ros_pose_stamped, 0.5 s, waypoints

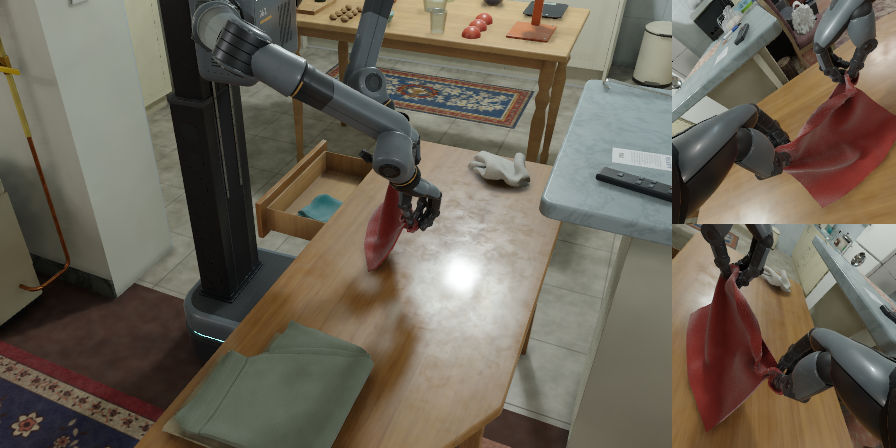R 593 -294 857, -8 -4 -100, 55 83 -8, 0, tips 19 42 121, 25 60 125, 6 58 125, -13 52 121. L 505 -126 883, -7 -3 -100, -100 -6 8, 2, tips 15 -42 121, 25 -60 125, 6 -60 125, -13 -52 121. Base. Camera 883 -1440 1657, -32 76 -57, 93 38 -1
right_pose: {position: {x: 0.5931, y: -0.2937, z: 0.8570}, orientation: {x: -0.290, y: -0.956, z: 0.030, w: 0.032}}
right_gripper: {position: 0.0003}
right_thumb: {thumb_x: 0.0192, thumb_y: 0.0424, thumb_z: 0.1214}
right_index: {index_x: 0.0247, index_y: 0.0603, index_z: 0.1252}
right_middle: {middle_x: 0.0056, middle_y: 0.0583, middle_z: 0.1251}
right_ring: {ring_x: -0.0130, ring_y: 0.0517, ring_z: 0.1213}
left_pose: {position: {x: 0.5046, y: -0.1258, z: 0.8825}, orientation: {x: 0.728, y: -0.684, z: -0.016, w: 0.037}}
left_gripper: {position: 0.0015}
left_thumb: {thumb_x: 0.0146, thumb_y: -0.0419, thumb_z: 0.1211}
left_index: {index_x: 0.0247, index_y: -0.0602, index_z: 0.1251}
left_middle: {middle_x: 0.0056, middle_y: -0.0597, middle_z: 0.1251}
left_ring: {ring_x: -0.0131, ring_y: -0.0524, ring_z: 0.1205}
base: {forward: 0.0000, left: 0.0000, turn_left: 0.000}

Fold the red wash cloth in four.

right_pose: {position: {x: 0.6239, y: -0.2698, z: 0.8372}, orientation: {x: -0.290, y: -0.957, z: -0.003, w: -0.003}}
right_gripper: {position: 0.0000}
right_thumb: {thumb_x: 0.0211, thumb_y: 0.0678, thumb_z: 0.1082}
right_index: {index_x: 0.0227, index_y: 0.0391, index_z: 0.1161}
right_middle: {middle_x: 0.0056, middle_y: 0.0469, middle_z: 0.1201}
right_ring: {ring_x: -0.0131, ring_y: 0.0516, ring_z: 0.1213}
left_pose: {position: {x: 0.5467, y: -0.0966, z: 0.8575}, orientation: {x: 0.730, y: -0.683, z: -0.001, w: -0.010}}
left_gripper: {position: 0.0000}
left_thumb: {thumb_x: 0.0209, thumb_y: -0.0672, thumb_z: 0.1086}
left_index: {index_x: 0.0227, index_y: -0.0394, index_z: 0.1161}
left_middle: {middle_x: 0.0056, middle_y: -0.0491, middle_z: 0.1197}
left_ring: {ring_x: -0.0131, ring_y: -0.0523, ring_z: 0.1204}
base: {forward: 0.0001, left: 0.0000, turn_left: 0.000}
